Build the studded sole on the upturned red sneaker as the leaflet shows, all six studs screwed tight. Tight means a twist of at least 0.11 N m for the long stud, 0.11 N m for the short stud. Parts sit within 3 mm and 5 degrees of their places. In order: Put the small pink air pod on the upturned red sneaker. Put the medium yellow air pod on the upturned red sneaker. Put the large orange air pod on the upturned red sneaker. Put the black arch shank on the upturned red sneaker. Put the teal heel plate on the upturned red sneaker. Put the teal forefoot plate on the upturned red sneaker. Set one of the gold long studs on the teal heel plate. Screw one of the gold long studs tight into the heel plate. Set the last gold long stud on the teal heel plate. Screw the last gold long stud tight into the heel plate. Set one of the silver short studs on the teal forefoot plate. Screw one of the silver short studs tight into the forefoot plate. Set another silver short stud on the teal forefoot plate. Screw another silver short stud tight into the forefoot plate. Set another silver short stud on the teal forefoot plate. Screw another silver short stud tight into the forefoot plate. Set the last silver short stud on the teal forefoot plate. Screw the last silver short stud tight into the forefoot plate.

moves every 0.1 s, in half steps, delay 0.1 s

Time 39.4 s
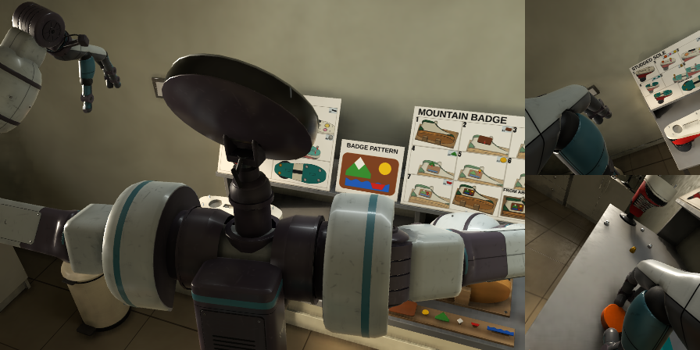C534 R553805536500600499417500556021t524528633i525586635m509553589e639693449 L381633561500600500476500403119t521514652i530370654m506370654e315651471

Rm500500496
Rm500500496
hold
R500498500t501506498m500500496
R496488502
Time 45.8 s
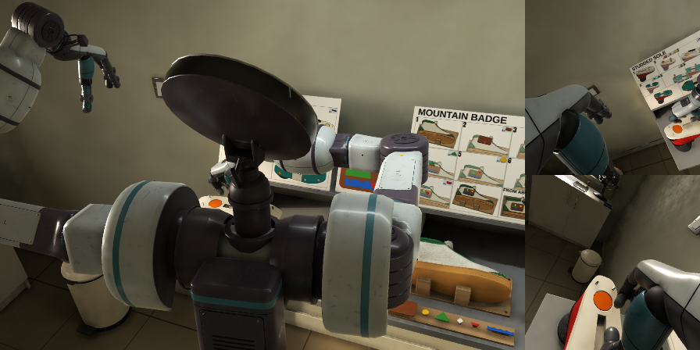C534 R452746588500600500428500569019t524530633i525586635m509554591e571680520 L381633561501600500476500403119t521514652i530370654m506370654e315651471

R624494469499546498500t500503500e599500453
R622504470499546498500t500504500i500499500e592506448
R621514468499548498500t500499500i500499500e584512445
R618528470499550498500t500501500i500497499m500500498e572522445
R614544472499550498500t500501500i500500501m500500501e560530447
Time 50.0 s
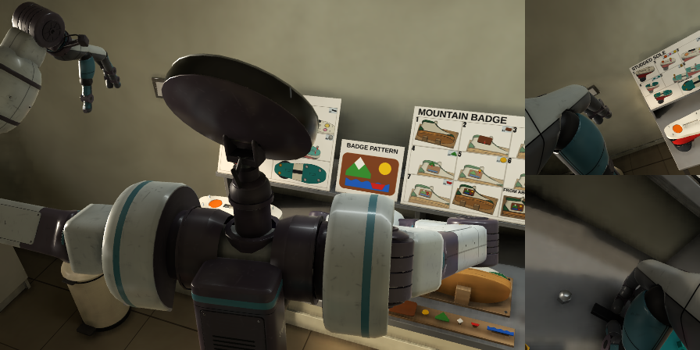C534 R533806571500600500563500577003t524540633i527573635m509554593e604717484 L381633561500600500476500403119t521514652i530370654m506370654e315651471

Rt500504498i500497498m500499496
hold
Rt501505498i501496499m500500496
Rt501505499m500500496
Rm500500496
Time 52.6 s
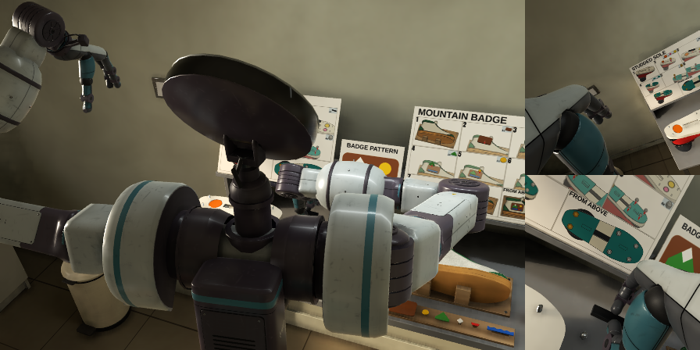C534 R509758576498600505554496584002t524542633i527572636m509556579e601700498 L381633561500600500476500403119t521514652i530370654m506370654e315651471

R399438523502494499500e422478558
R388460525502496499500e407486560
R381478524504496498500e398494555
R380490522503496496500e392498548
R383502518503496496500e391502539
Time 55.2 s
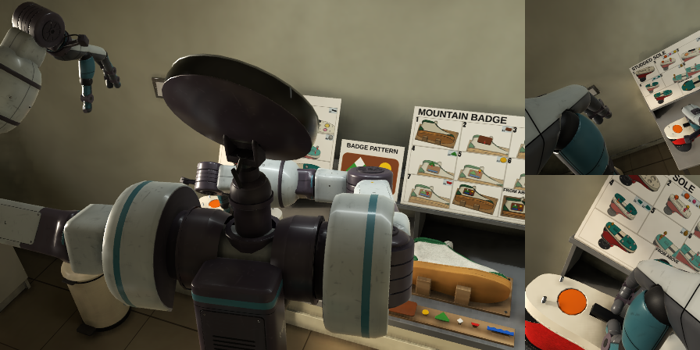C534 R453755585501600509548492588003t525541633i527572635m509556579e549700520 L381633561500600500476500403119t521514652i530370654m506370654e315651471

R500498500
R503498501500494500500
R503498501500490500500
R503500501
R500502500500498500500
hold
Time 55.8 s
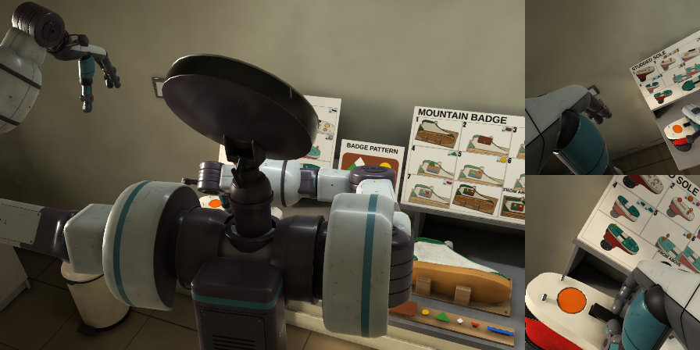C534 R454755585501600509544492590003t525541633i527572635m509556579e551700519 L381633561500600500476500403119t521514652i530370654m506370654e315651471

R500502500
Re501492502
hold
hold
hold
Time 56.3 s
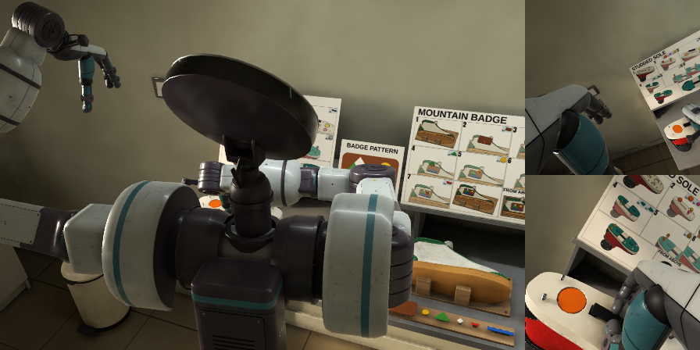C534 R454755585501600509544492590003t525541633i527572635m509556579e552699520 L381633561500600500476500403119t521514652i530370654m506370654e315651471

hold
Rt500503499i501497498
Rt499500500i500499500
Rt500499500i500501500
hold
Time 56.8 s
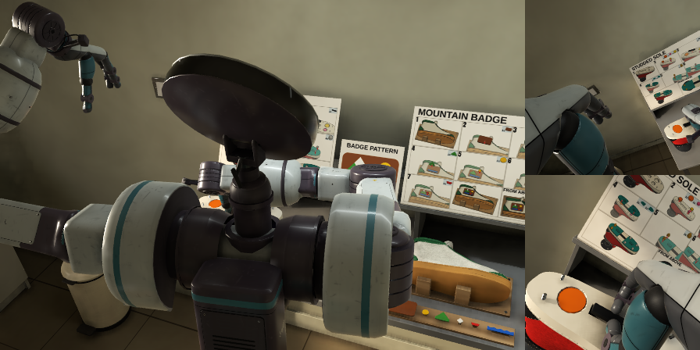C534 R454755585501600509544492590003t525541633i527573635m509556579e552699520 L381633561500600500476500403119t521514652i530370654m506370654e315651471

Rt500498500i500501500
Ri500501499
Rt500495500i499504499
Rt500494501
Rt501494501
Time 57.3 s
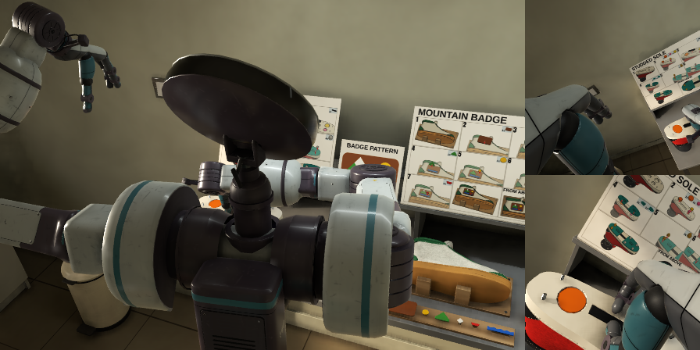C534 R454756585501600509544492590008t525538632i526576635m509556579e552699520 L381633561500600500476500403119t521514652i530370654m506370654e315651471

hold
hold
hold
R504490495
R513476491
R535456481t499501500i500501500m500499504
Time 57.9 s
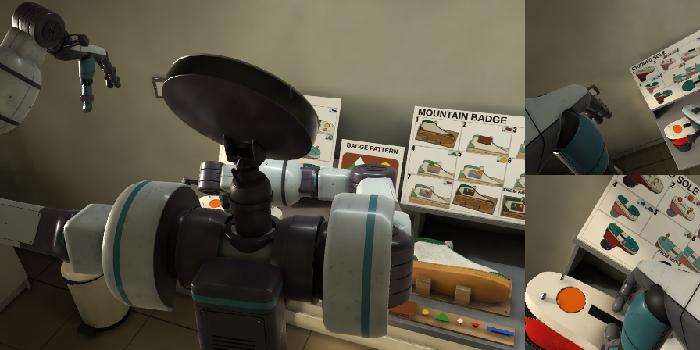C534 R454755585501600508544492590013t526534633i526578635m509556579e552699520 L381633561500600500476500403119t521514652i530370654m506370654e315651471

R563446470497500499500t499503500i500501501m500500507e567476493
R592460459t499503500m500500507e593480483
R612482455m500500507e613490468
R622504456496498500500m500499506e618500454
R622516461m500499505e616502446
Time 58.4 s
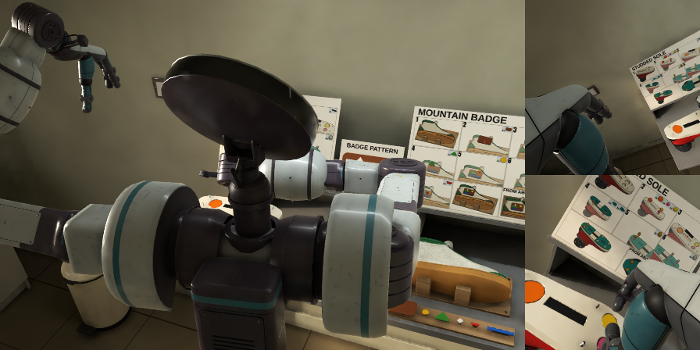C534 R473745576501600508543492590011t525536633i526579635m509555587e572695516 L381633561501600500476500403119t521514652i530370654m506370654e315652471

R620534464496500500500m500499503e610508438
R617548468495502498500m500500502e601512434
R614556475e592510431
R609564475496502500500e588512427
R607570476e581512424
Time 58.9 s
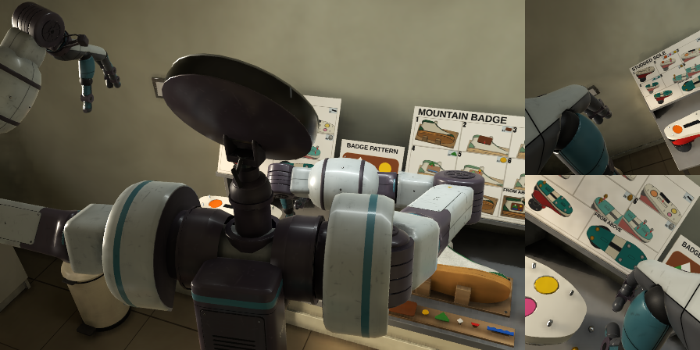C534 R505754567501600506543494590010t525537633i526579635m509554592e601697499 L381633561501600501476501403119t521514652i530370654m506370654e315652471

R607570476498502501500e574510423
R607570478498502501500e569508422
R606572477497502499500e563506423
R606570477497502499500e556502424
R604572478498502501500e552502424
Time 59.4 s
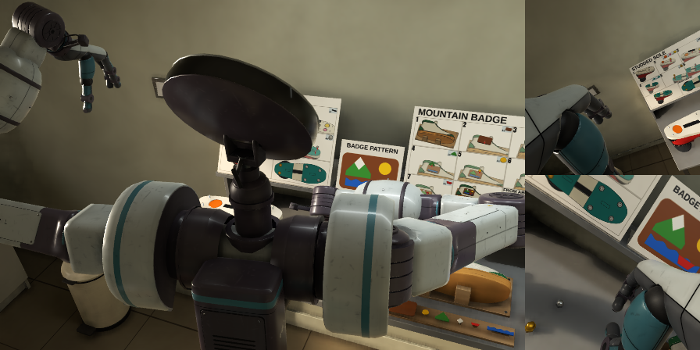C534 R534773561501600503544497590010t525537633i526579635m509554593e621699478 L381633561500600500476501403119t521514652i530370654m506370654e315652471

R602574479498502501500e546504429
R596570480498504501500e538502436
R579562482e525504450
R558548489498502501500
R534538491
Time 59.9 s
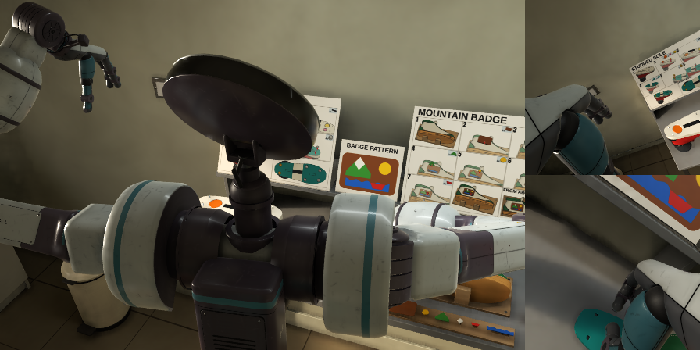C534 R560792555500600501547499588010t525537633i526579635m509554593e632700461 L381633561500600500476501403119t521514652i530370654m506370654e315652471

R516522496
hold
R502504499
hold
hold
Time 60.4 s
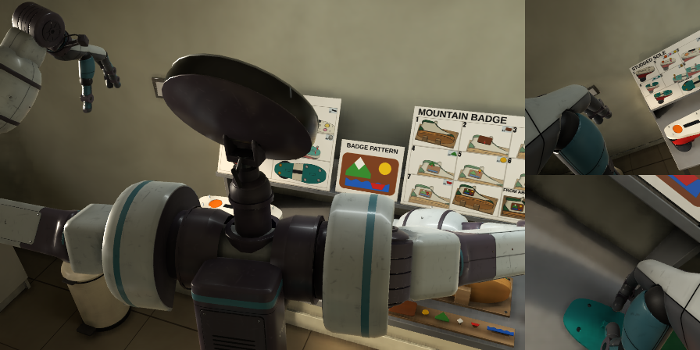C534 R564798554500600500547500588010t525537633i526579635m509554593e633701458 L381633561500600500476500403119t521514652i530370654m506370654e315651471

R499512498
R500526496500502500500
R500532496
R500526500
hold
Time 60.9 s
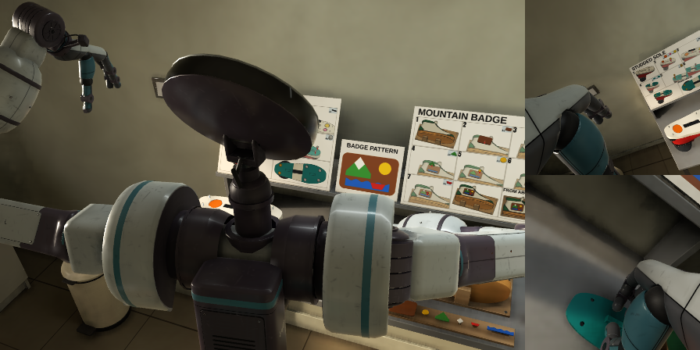C534 R564802553500600500548500588010t525537633i526579635m509554593e632703457 L381633561500600500476500403119t521514652i530370654m506370654e315651471

R500506500
R500500500
hold
Rt500501500i500498500
Rt499505500i500495500
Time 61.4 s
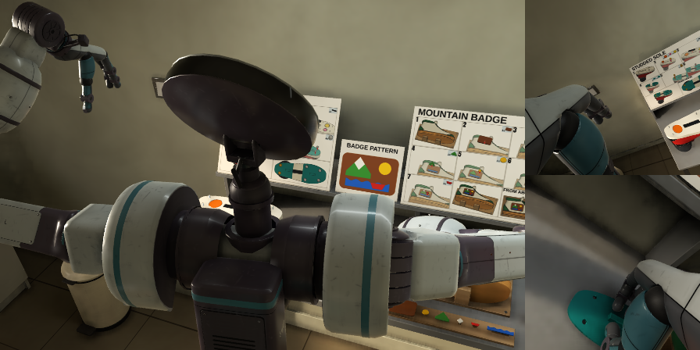C534 R564804553500600500548500588010t525537633i526579636m509554593e631704457 L381633561500600500476500403119t521514652i530370654m506370654e315651471

Ri500495500
Rt500504500i501495500
Rt500503500i500495500
Ri500495500
Rt500503500i501495500
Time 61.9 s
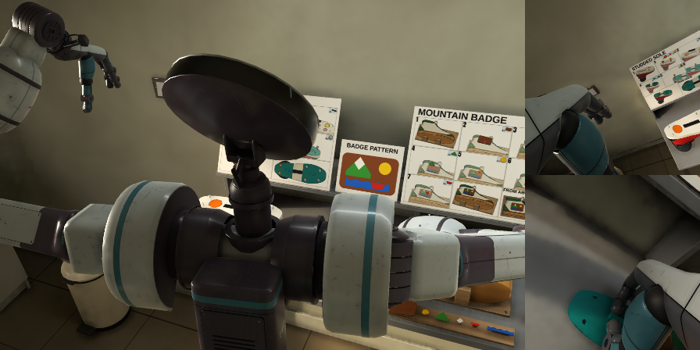C534 R564804553500600500548500588000t524542633i527572636m509554593e631704457 L381633561500600500476500403119t521514652i530370654m506370654e315651471

Rt500499499i500499499
Rt501503498i501496498m500500499
Rt501507496i501493495m500499496
Rt502510496i502491495
Rt501509496m500500496
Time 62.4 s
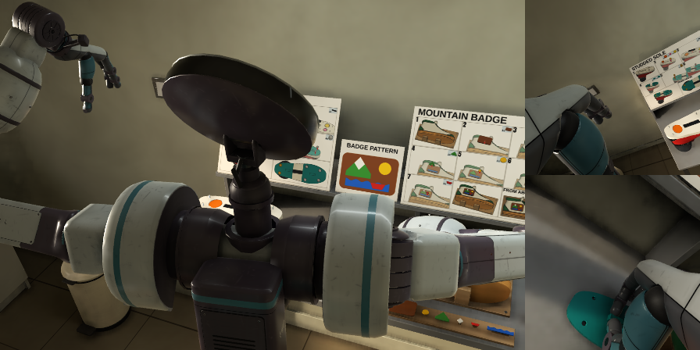C534 R565804553500600500548500588000t524543632i527569635m509554590e631704457 L381633561500600500476500403119t521514652i530370654m506370654e315651471

Rt501510496i502491495m500500496
Rm500500496
Rm500500496
R498498501m500500496
R496488502e502490508
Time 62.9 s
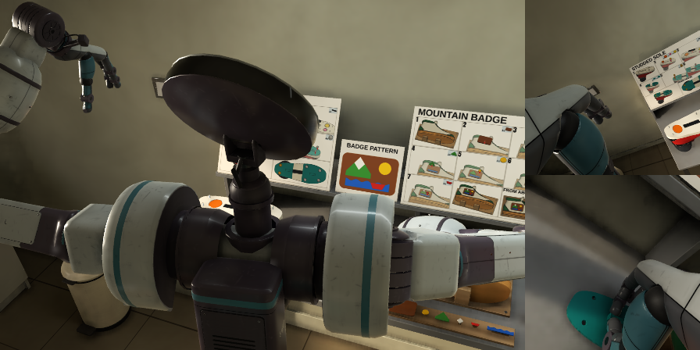C534 R564804553500600500548500588000t524544632i528569635m509554584e631704457 L381633561500600500476500403119t521514652i530370654m506370654e315651471

R495474503m500500496e503484510
R485446506e505478509
R474420512e502474517
R453406519500502500500i501490495m500502499e493474533
R434406525499502503500e483480548
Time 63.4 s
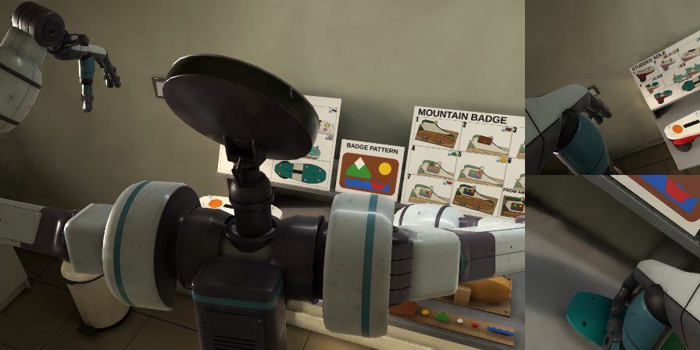C534 R560791555500600501548500588000t524544632i528569635m509554579e632700460 L381633561500600500476500403119t521514652i530370654m506370654e315651471

R418408533502502504500e472484561
R413416536502502504500e462490568
R407420539502502504500e455492572
R406422540503502505500e449492573
R405424538504502507500e446492573
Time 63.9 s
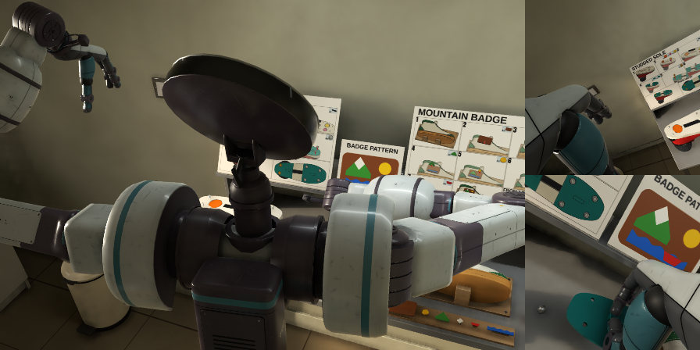C534 R537767564496600503550499587000t524544633i527569636m509556579e624696475 L381633561500600500476500403119t521514652i530370654m506370654e315651471

R404428536504502507500e441490571
R403430539503502505500e435490572
R398434538503502505500e427488574
R391448534e416492575
R385458531e407494576
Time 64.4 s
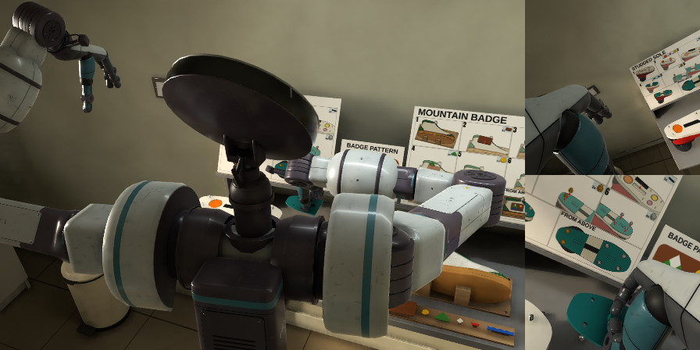C534 R510749574491599506552500586000t524544633i527569636m509556579e608693495 L381633561500600500476500403119t521514652i530370654m506370654e315651471

R379470529501498497500e396494573
R377480528e389496567
R375484529498498496500e383494561
R376492527498498496500e379496554
R375496529500498496500e377494546
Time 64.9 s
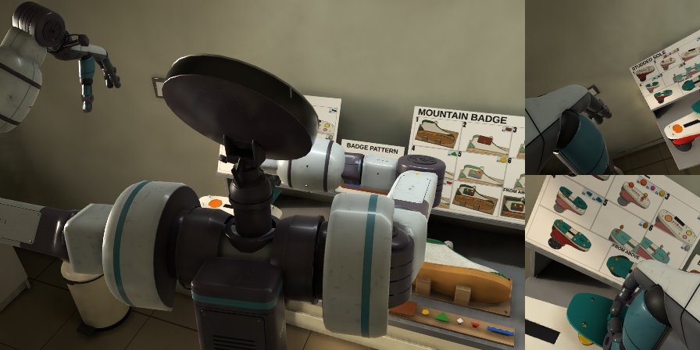C534 R477742582493600504551500586000t524544633i527569636m509556579e579692514 L381633561500600500476500403119t521514652i530370654m506370654e315651471

R375500529500498496500e375494538
R379504529500498496500e375494529
R389512526499498494500e379494520
R411518521499498494500e398496513
R438524516499500494500e423500505
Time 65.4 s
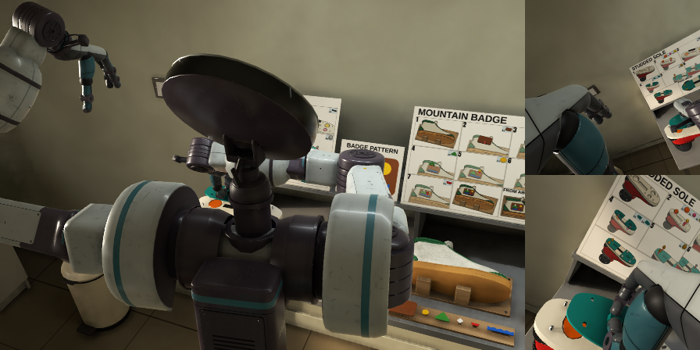C534 R446743590498600502549499587000t524544633i527569636m509556579e545690524 L381633561500600500476500403119t521514652i530370654m506370654e315651471

R466522509498500496500
R487514505499500498500
R498508501
hold
hold
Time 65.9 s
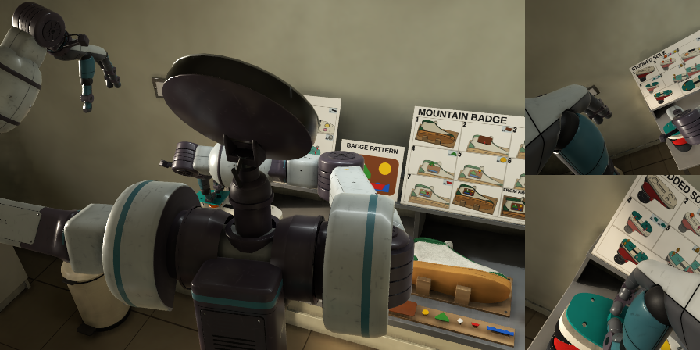C534 R439748592502600500549499587000t524544633i527569636m509556579e532690524 L381633561500600500476500403119t521514652i530370654m506370654e315651471

hold
R498506501505502502500
R497510499508504502500
R499510498
R500508500
